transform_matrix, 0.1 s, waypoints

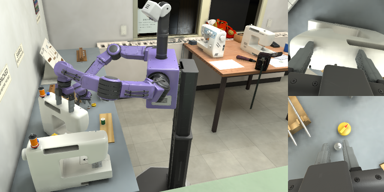R 561 -187 61, -5 -52 -85, -100 9 0, 30. L 562 224 282, 10 5 -99, 81 -58 5, 94. Base. Camera 113 1308 973, 2 -87 -49, -100 -3 2
right matrix: -0.080 -0.996 -0.049 0.561 -0.848 0.094 -0.522 -0.187 0.524 0.000 -0.852 0.061; gripper: 0.030
left matrix: 0.571 0.815 0.100 0.562 0.815 -0.577 0.048 0.224 0.097 0.054 -0.994 0.282; gripper: 0.094
base: 0.000 0.000 0.000

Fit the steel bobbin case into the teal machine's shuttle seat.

right matrix: -0.056 -0.998 -0.040 0.559 -0.852 0.069 -0.519 -0.193 0.521 0.005 -0.854 0.039
left matrix: 0.573 0.812 0.108 0.562 0.813 -0.580 0.047 0.223 0.101 0.061 -0.993 0.282
